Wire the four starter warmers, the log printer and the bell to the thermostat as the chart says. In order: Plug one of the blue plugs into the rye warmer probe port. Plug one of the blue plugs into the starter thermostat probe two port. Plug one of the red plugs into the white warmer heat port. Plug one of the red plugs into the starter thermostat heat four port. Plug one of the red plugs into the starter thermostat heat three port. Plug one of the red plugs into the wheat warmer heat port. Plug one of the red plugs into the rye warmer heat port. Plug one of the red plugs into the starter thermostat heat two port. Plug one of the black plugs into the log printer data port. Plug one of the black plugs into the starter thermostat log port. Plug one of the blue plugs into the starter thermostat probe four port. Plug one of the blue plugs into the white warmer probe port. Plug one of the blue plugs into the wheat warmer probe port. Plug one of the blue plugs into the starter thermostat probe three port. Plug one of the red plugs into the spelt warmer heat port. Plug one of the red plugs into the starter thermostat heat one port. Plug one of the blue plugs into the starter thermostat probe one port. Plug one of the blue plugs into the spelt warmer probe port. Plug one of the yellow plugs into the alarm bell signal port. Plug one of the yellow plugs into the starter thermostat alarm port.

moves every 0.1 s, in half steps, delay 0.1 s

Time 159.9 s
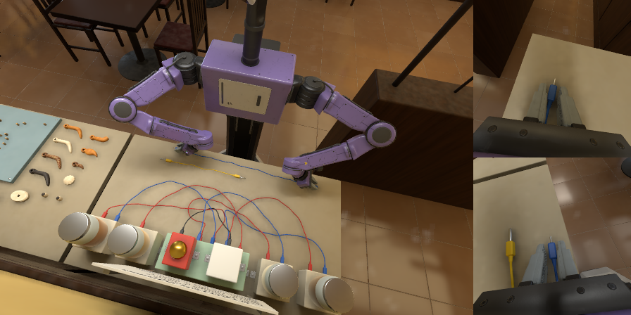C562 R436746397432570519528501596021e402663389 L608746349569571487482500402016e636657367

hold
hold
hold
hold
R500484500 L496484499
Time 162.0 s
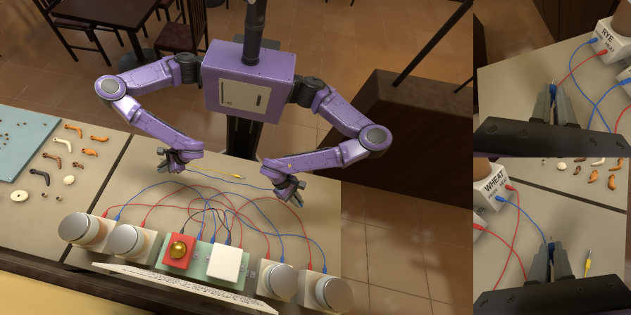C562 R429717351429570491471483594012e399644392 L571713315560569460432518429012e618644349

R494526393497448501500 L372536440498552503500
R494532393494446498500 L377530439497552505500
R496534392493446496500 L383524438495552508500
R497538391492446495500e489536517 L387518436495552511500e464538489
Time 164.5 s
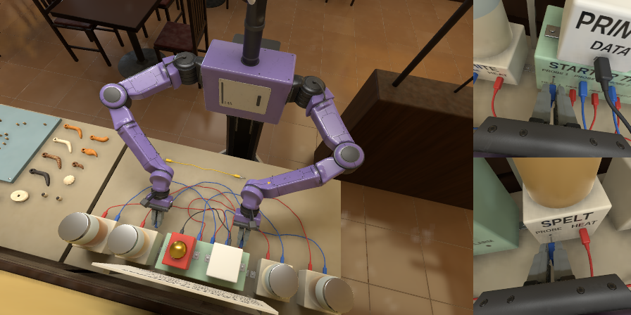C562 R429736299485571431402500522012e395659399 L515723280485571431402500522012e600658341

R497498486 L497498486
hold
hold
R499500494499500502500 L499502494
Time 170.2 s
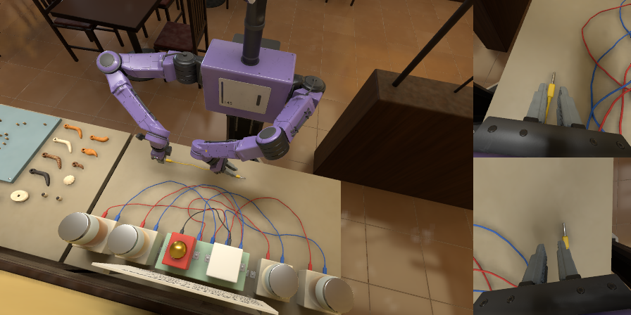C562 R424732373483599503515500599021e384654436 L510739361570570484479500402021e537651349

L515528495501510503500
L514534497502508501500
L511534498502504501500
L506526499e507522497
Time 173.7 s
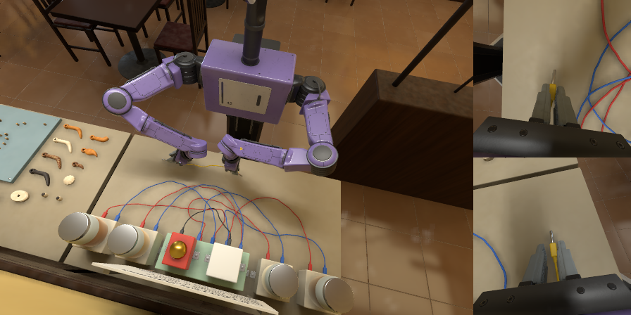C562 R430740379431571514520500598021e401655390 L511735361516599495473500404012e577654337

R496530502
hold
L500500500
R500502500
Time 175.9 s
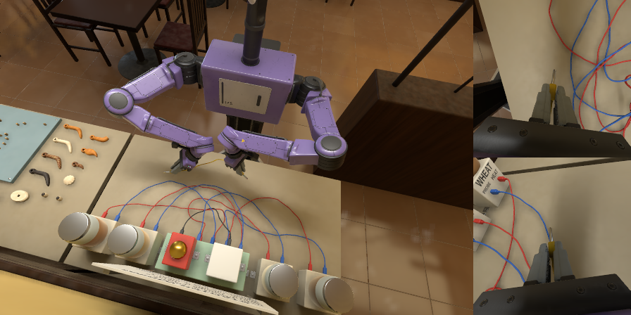C562 R439731357433570474480517597012e403653387 L515717352525595481439500421012e578642338

R516468398478454493500 L444426418486544488500e465478506
R516470398479454491500 L439436415486544488500e462492504
R517472397480454490500 L431444412485544490500e460502503
R517476397482454488500 L428454410483546489500e458514501
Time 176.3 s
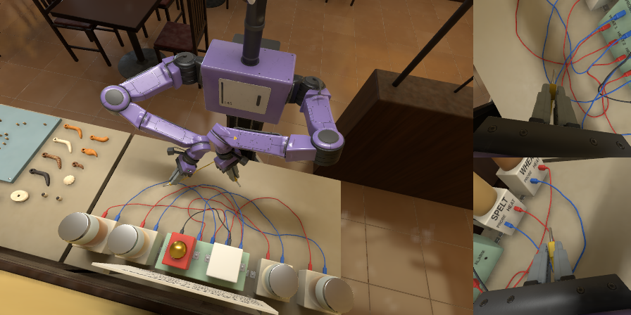C562 R442726341445568451458528586012e399655392 L507705339526591468421500438012e573637339

R520480396483454486500 L423466409482546491500e457528500
R525488397483454486500 L420478410481546492500e458544499
R529498397483452486500 L419490409482544495500
R537510400484452485500 L418502410481544497500
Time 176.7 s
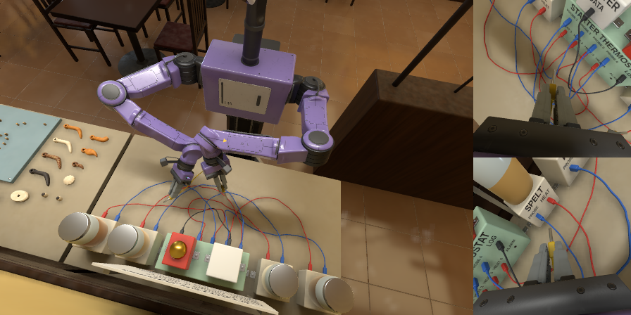C562 R445722324464565434441539571012e396653396 L494698325521586454408501460012e565640339

R541526408487452484500 L418512410481546497500
R548538416488452482500 L417522412479546499500e467564502
R545550431489454481500 L422526418479546499500
R543554445489454481500e506534494 L430530428480546501500
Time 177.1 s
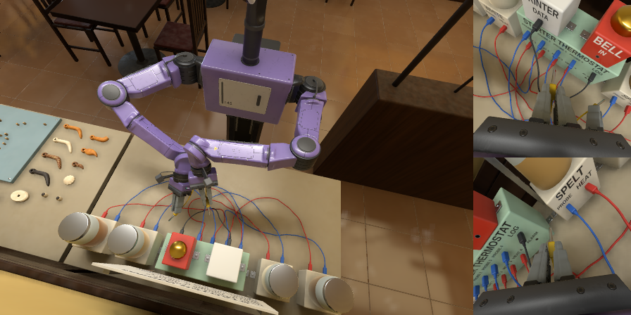C562 R452726307491561421428551548012e397654394 L479700309509580441401501486012e558652340

R538550460492454480500e495556516 L443526441480546501500
R532544473493456481500e485594545 L454522453481544504500
R517534485495462485500e483598556 L470514466483538503500
R507524490494470487500e488578547 L479510477486532503500
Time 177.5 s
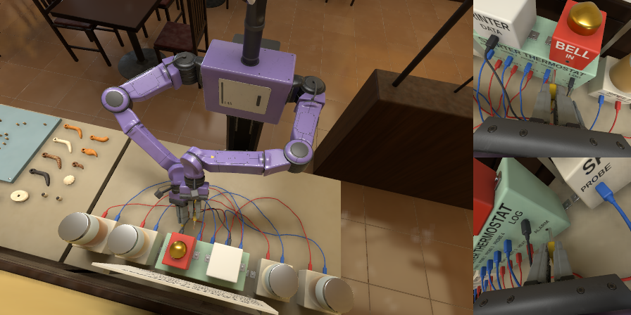C562 R458733300514557419425559529012e397661396 L471704300496575434400501508012e557656340

R499514494495480492500e494544532 L486506488
L494504494496512502500
R500504500499496497500
hold
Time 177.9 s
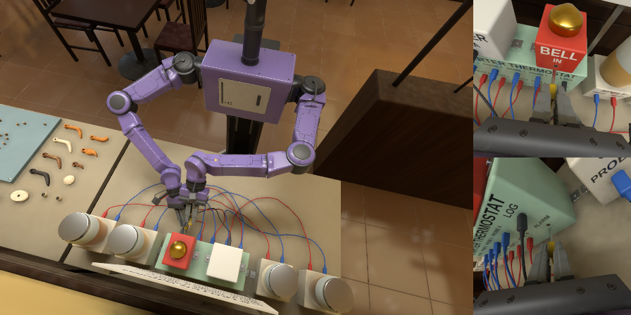C562 R459736299528554421425564517012e395671402 L468705297485571431402501521012e559657339

hold
hold
R501498496 L498500496
R502498489500498500500 L497500491500498500500
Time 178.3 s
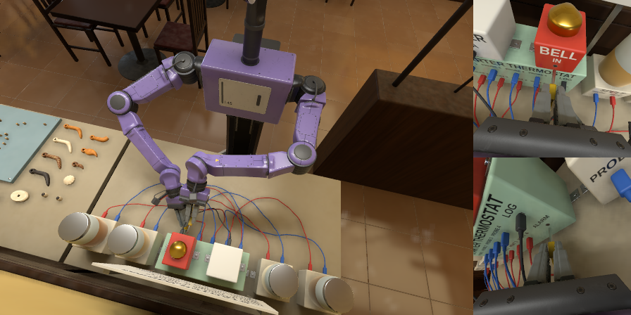C562 R459736299528554421425564517012e395671402 L468705297484571431403500522012e560657339

R502498487e504506493 L497500486e493508503
R500498486e505510496 L495500485
R498500484e506516499 L497500483
R498498484 L495498485
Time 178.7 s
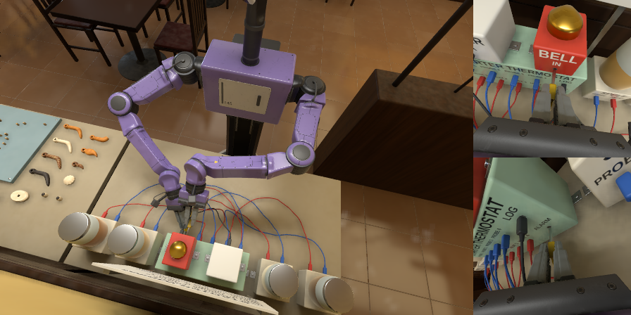C562 R459736297529554421425564517012e396672401 L467705295485571431402500522012e559658339

L499498487
L500500493
hold
R498500499
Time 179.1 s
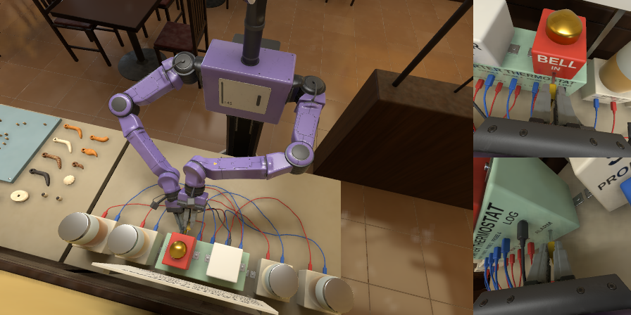C562 R459736295529554421425564517012e397673401 L467705293485571431402500522012e558658340

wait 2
R498500492499502502500 L498500492
R497500483 L497500483
R495500478497502501500e509514494 L495500478499500502500
R496500476497502501500e509520497 L495502475496500502500
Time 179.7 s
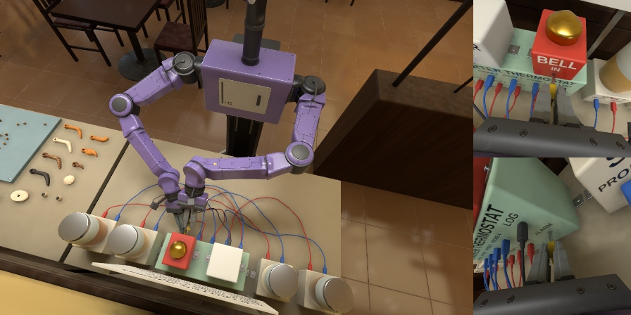C562 R459736294528554421425564517012e397673400 L467705292485571431402500522012e558658340

R496502473494504501500e511524498 L494502472493500503500
R494502472494506501500e511524498 L494504472492500502500
R495502475e509518497 L494504472
R495502471494504501500e510518495 L494504470492500502500
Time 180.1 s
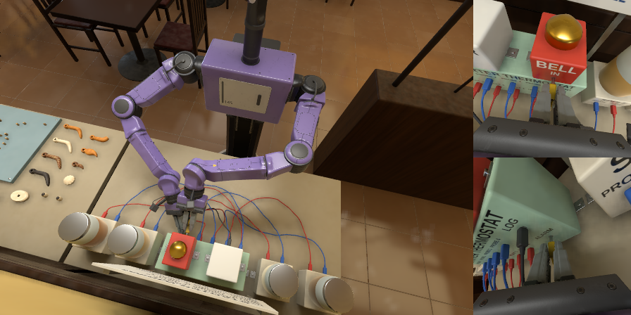C562 R458736292527553420425564517012e398676400 L466705291484570430402500522012e557658340

R493502467e509518497 L492504464
R492502464e510518495 L492504461
R492502461497502501500e510510492 L492506461
R492502464498500499500e509504489 L492506461497500501500
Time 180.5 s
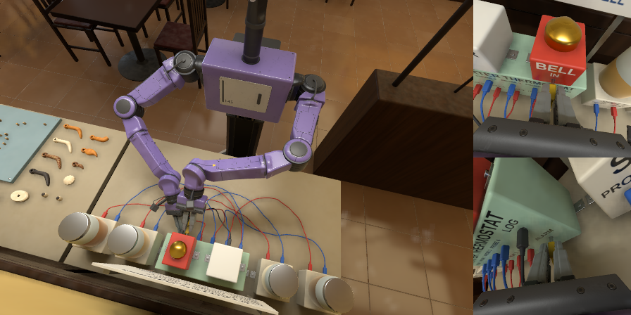C562 R458736292526552419425564517012e399678400 L466705290485569429402500522012e556658340

R493500471501500498500e507498490 L494504472500500500500
R496500481501498498500e504494491 L496504481502500501500
R496500488 L497502486504500501500
R498500496501498498500 L499502494
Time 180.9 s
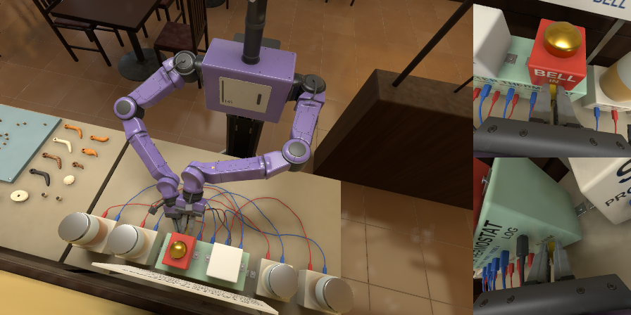C562 R457736289527553420425564517012e400677398 L466705287485569429402501522012e556658340

R499500502 L500502500504500501500
R501500506503498499500 L502502504
L502502504
hold
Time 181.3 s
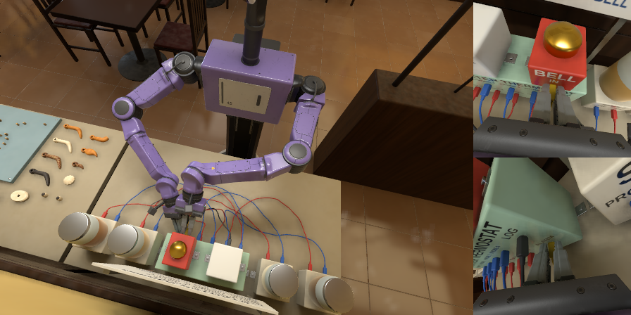C562 R457736289528554420425564517012e399676399 L466705287485570431402500522012e556657340

hold
hold
R502500504500500500510 L502502504501500498510
R501500506500500500509 L502502504501500498509
hold
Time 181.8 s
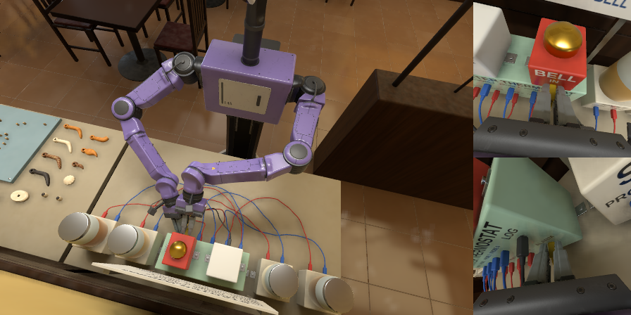C562 R457736289528554421425564517020e399676399 L466705287484570431402500522022e557657340

hold
R496494509 L501492510
R491480525 L504476524e507494497
R477464547502500504500 L510462543e520490494
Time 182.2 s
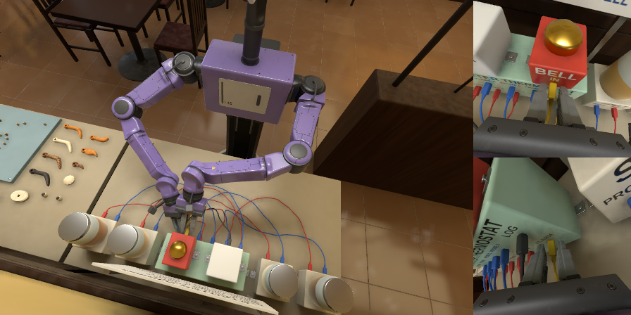C562 R457736290528554421425564517021e398676400 L466705288485570431402500522021e557657340

R457446565502500511500 L519456558e532484492
R440438580505500518500 L529462572e533482490
R431436591505500522500 L539474578e543480490
R429442604506500523507 L548484584500500500507e547486490
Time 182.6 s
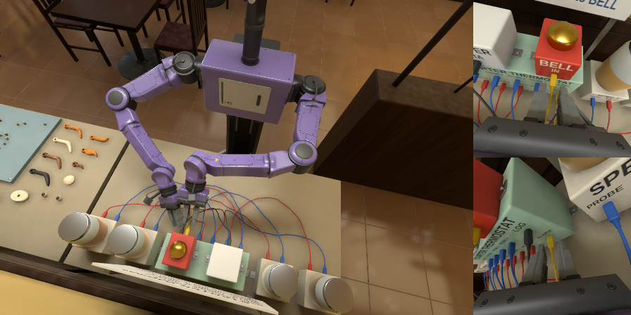C562 R452729299526556421422561518021e392669408 L468699296484570431402500522021e561655339

R433450614507500526500 L551494586e546490492
R436456620507500526534 L553496587500500500531e543490492
R439460623507500526500 L553498587
R445466610508500524514 L549498578501498498514
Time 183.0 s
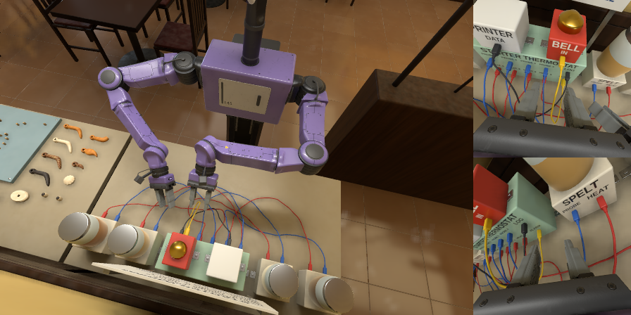C562 R441720316517561423415549520056e386660425 L476697310484570431403500522056e568653337

R457470587506500523500 L539498561e520488499
R472480558507500519500 L526498541
hold
L507500507
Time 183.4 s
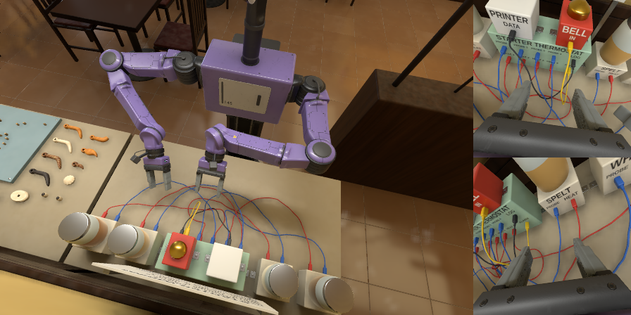C562 R433715332509565425409537521070e385656442 L483696321484570431402500522070e572651337

R496500502
hold
R499500502
hold
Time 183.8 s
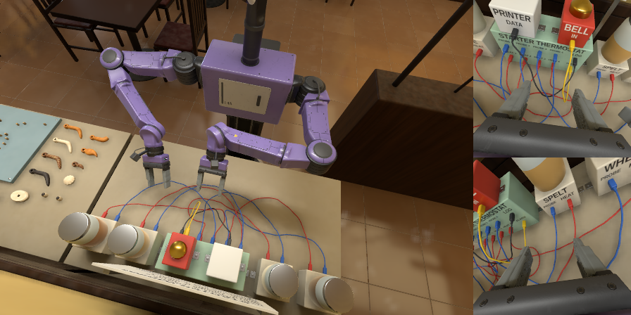C562 R432714333508567426409534522070e385655443 L484696321485571431402500522070e573651337

hold
hold
hold
hold
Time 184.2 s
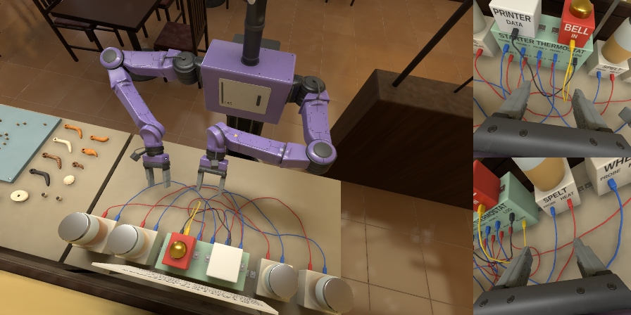C562 R432715334508567426409534521070e385655443 L484696322485571431402500522070e573651337

hold
hold
hold
hold
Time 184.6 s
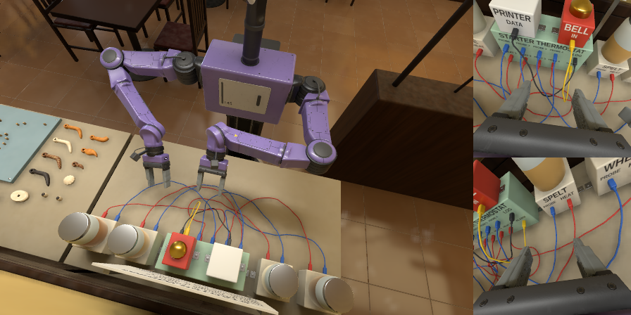C562 R432715334508567426409534521070e385655443 L484696322485571431402500522070e573651337

hold
hold
L500500500
done
